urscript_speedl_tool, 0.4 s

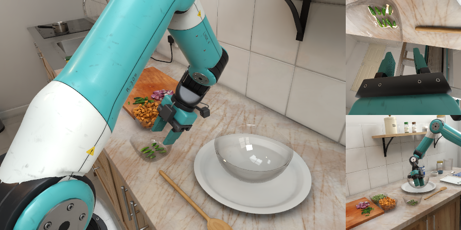R -52 430 590, -53 84 -8, 58 29 -76, 45. Camera 553, -3 53 85, 100 6 0

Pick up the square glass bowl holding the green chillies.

speedl(in_tool([0.072, 0.001, 0.112, 0.00, 0.00, 0.00]), a=5)
rq_move(132)
